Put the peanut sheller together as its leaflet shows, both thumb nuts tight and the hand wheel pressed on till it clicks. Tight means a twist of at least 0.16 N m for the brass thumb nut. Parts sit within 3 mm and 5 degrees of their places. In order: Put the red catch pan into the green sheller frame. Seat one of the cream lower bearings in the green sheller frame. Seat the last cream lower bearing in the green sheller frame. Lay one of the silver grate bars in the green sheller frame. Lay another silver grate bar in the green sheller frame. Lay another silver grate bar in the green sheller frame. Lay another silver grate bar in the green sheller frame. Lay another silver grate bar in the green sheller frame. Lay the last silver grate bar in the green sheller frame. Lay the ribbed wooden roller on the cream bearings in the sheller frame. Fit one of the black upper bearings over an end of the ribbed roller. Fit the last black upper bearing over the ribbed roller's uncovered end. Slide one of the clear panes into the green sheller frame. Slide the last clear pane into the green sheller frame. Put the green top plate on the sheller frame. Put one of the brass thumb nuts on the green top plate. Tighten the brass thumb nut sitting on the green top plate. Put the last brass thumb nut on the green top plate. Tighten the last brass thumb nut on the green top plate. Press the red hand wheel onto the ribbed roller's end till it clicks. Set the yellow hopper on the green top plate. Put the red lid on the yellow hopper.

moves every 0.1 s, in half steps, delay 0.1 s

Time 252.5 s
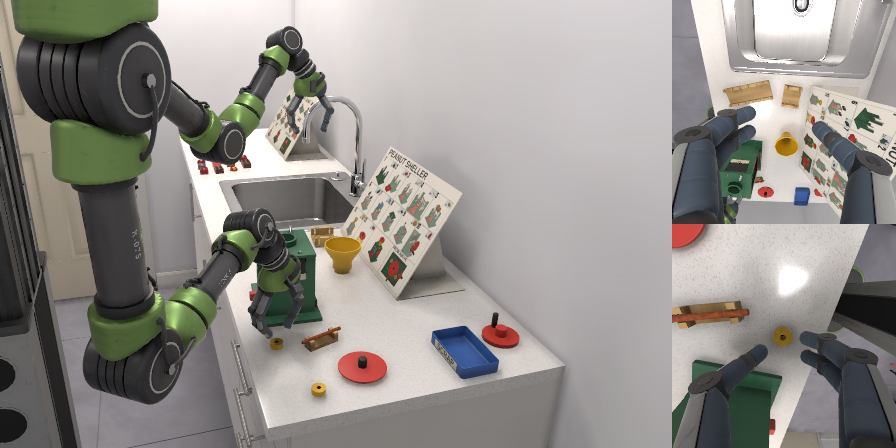C523 R472664497494600496420493440035t500473645i512525647m488526647e433621408 L483595640500600500596500528062t500540646i512461647m488461647e431589574

hold
hold
L499498496
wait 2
R501522498 L499498496
R501542498
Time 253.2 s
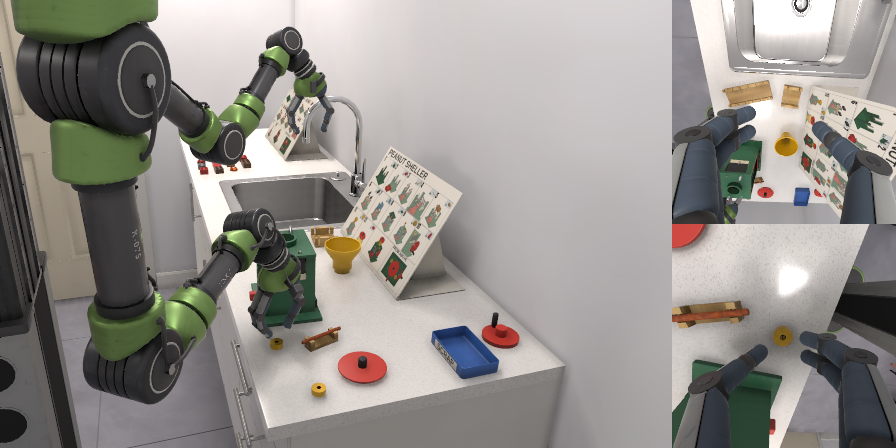C523 R472664497494600496420493440035t500473645i512525647m488526647e433621408 L483595640500600500596500527062t500540646i512461647m488461647e431589574

R501554498
R501550498
R499534497
hold
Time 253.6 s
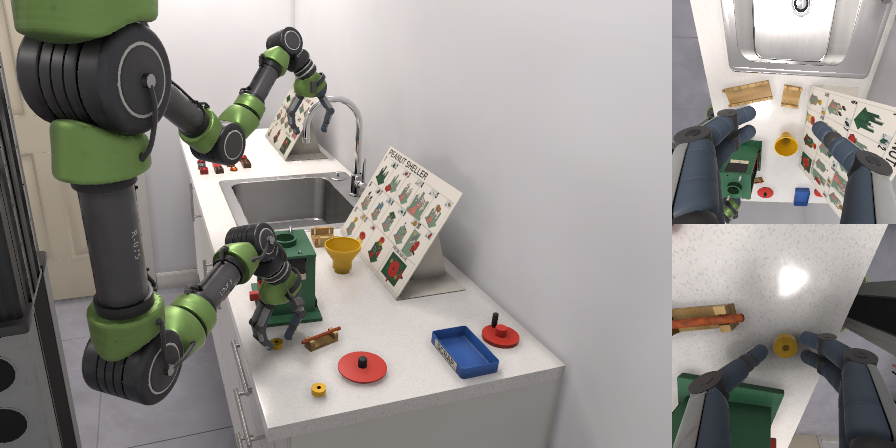C523 R473673497494600495420493440035t500473645i512525647m488526647e432621407 L483595640500600500596500527062t500540646i512461647m488461647e431589573

hold
R499500497
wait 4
R499500496t500500501
hold
hold
hold
Rt500505500i500495500m500495500
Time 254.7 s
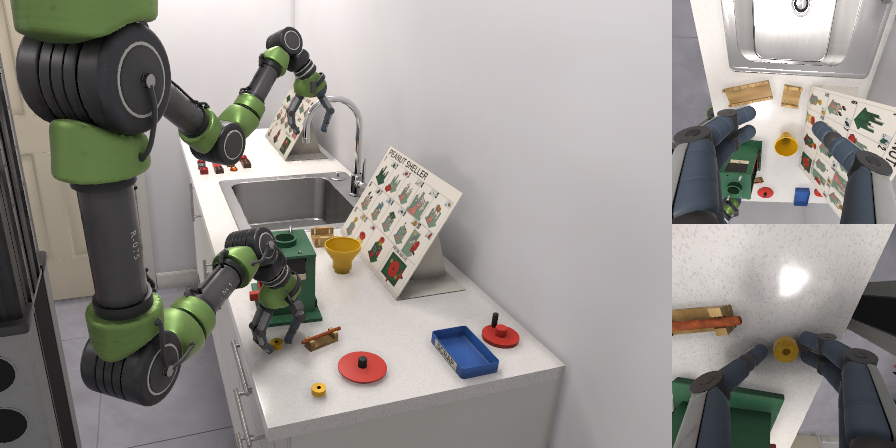C523 R473673497495600496420493440035t500473646i512525647m488526647e432621407 L483595640500600500596500527062t500540646i512461647m488461647e431589573

Rt500506500i500494500
R499502497t500506500m500495500
R499502497t500506500i500494500m500494500
Rt500506500i500494500m500494500
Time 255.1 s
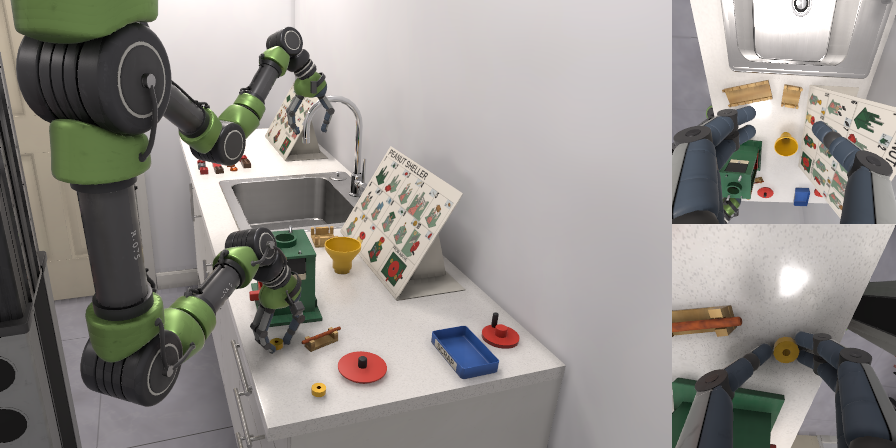C523 R473673497495600496420493440024t500479646i512519647m488520647e432621407 L483595640500600500596500527062t500540646i512461647m488461647e431589573

Rt500506500i500494500m500494500
Rt500505498i500496499m500496499
Rt500513494i500491496m500491496
Rt500521490i500485493m500485493
R499496497t500522490i500484493m500484493
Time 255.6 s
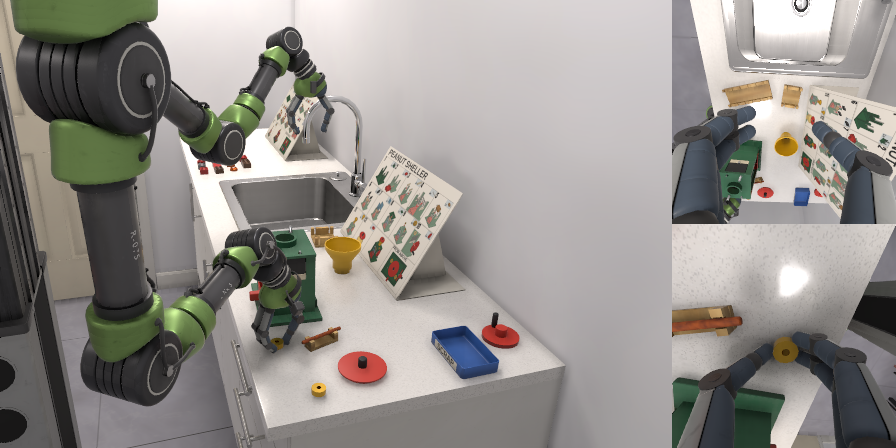C523 R473673497495600496420493440019t500482645i512517647m488518647e432621407 L483595640500600500596500527062t500540646i512461647m488461647e431589573

R499468497m500483494
R499434502500498500500t500514494i500489496m500487495
R499392510500496500500t500514495
R500362521500492500500
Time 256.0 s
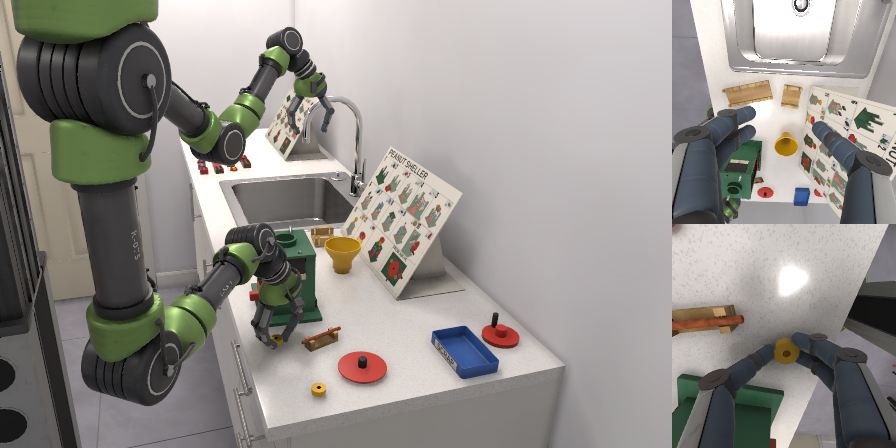C523 R473669497494600496420493440018t500483645i512516646m488518647e432621407 L483595640500600500596500527062t500540646i512461647m488461647e431589573

R501346538500488500500t500515494m500486495
R501346557500484500500t500517493i500487495m500485494
R503354578497482501500t500519492i500485495m500483494
R503366597497480501500t500520491i500484494m500482493
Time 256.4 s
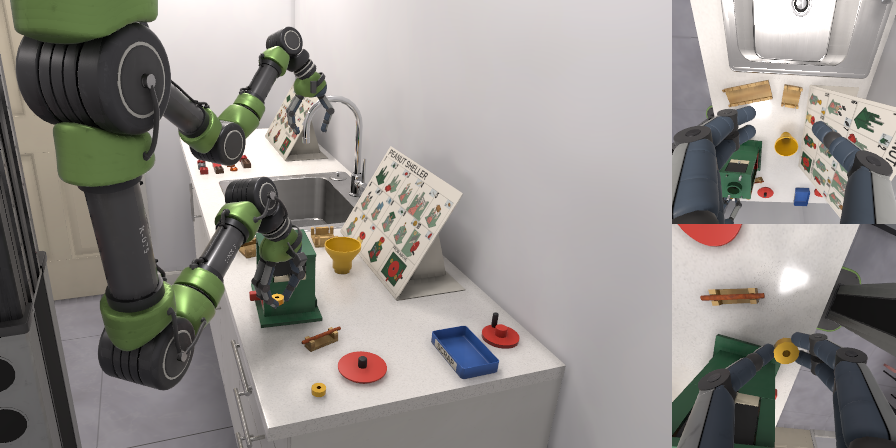C523 R473646502495600496424493436018t500482645i512516646m488518646e436620417 L483595640500600500596500527062t500540646i512461647m488461647e431589573

R504382616497478501500t500515494i500489496m500487495
R504398631499476502500t500514495
R504420644500474500500
R506442650500472500500
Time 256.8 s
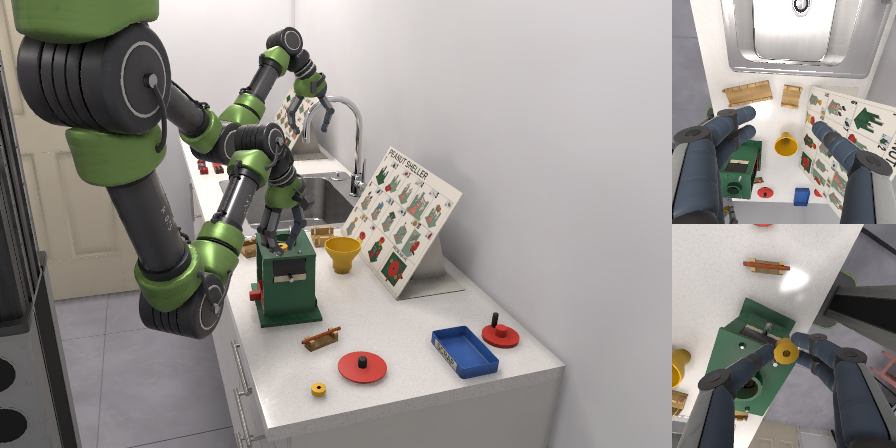C523 R474626521495600494432492427018t500483645i512516646m488518646e443614440 L483595640500600500596500527062t500540646i512461647m488461647e431589573

R505474654502470501500t500516494i500488496m500486495
R505504648501472503500t500518492i500486494m500484494
R504534616501474503500t500520491i500485494m500482493
R501552578502480501500
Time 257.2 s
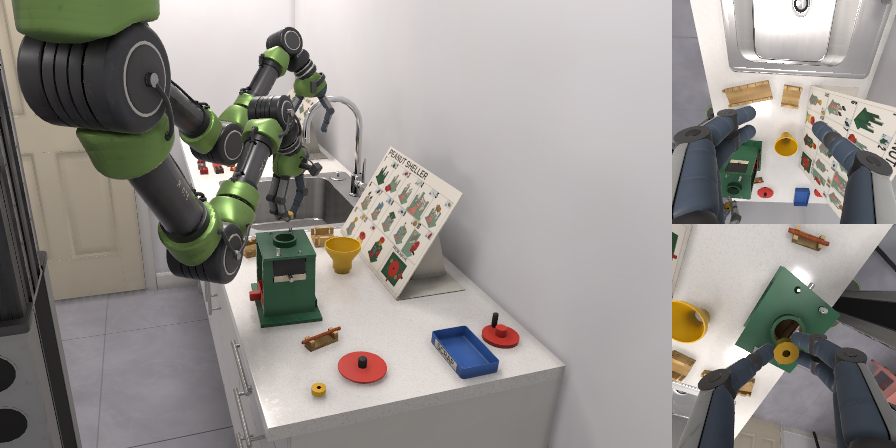C523 R475620546495600492445491417018t500482645i512516646m488518646e447603461 L483595640500600500596500527062t500540646i512461647m488461647e431589573

R500544540502486501500
hold
hold
R499504497503500499500t500514495i500489496m500486495
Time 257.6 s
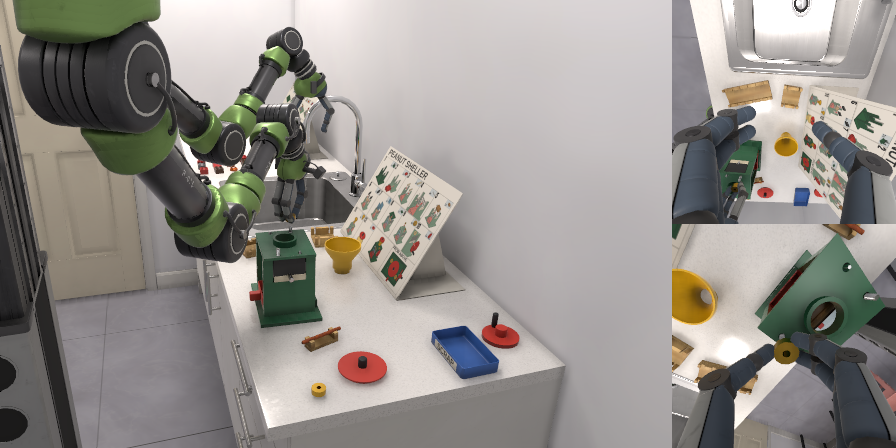C523 R476627557495600491454490412017t500483645i512516646m488518646e448598467 L483595640500600500596500527062t500540646i512461647m488461647e431589573

Rt500513495m500487495
hold
hold
R502498494501500503500
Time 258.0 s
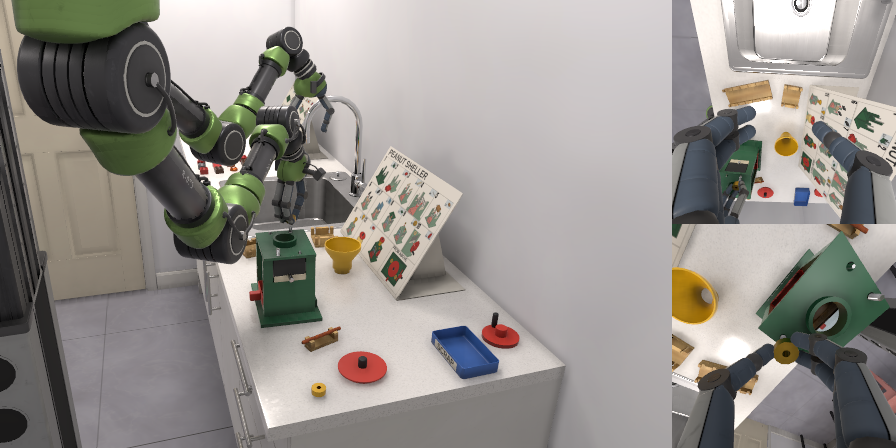C523 R476628557496600492453491412018t500482645i512516646m488518646e448599466 L483595640500600500596500527062t500540646i512461647m488461647e431589573

R506498494
R506504494
R504508495499500502500
R499512496
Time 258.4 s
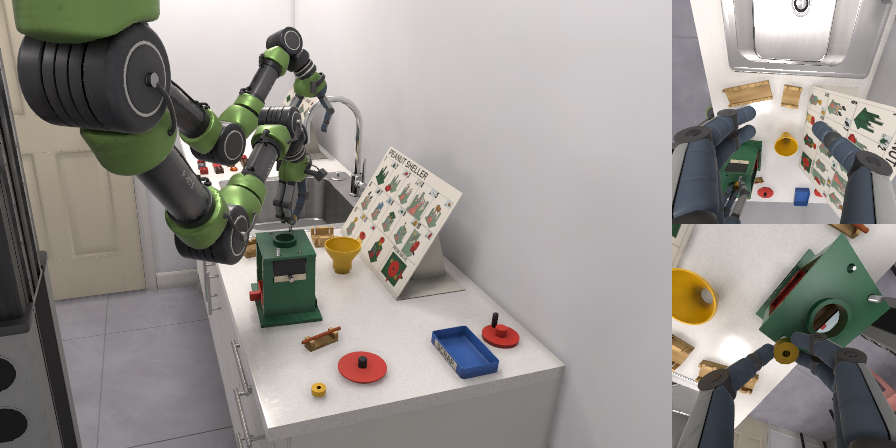C523 R476628556495600492454491412018t500482645i512516646m488518646e449599466 L483595640500600500596500527062t500540646i512461647m488461647e431589573

R499510496
R499508497
R499508497
hold
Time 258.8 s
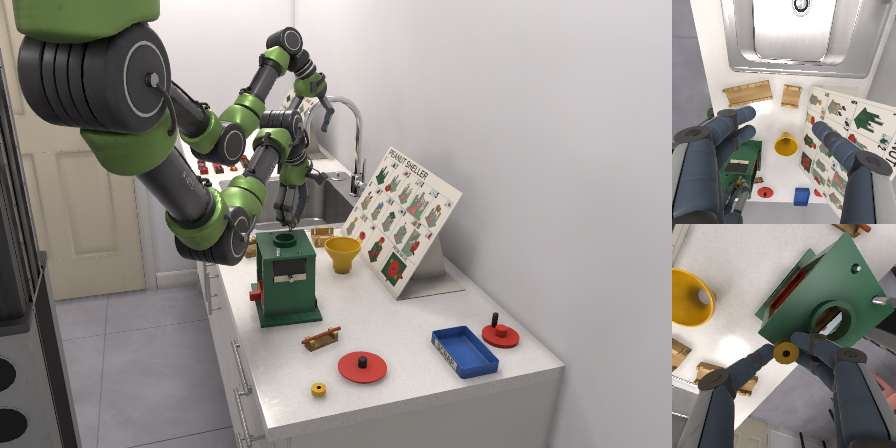C523 R476630556494600492454490412018t500482645i512516646m488518646e449599466 L483595640500600500596500527062t500540646i512461647m488461647e431589573

Rt500516494i500488495m500485495
Rt500518493i500486495m500484494
Rt500520492i500485494m500482493
hold
Rt500519492
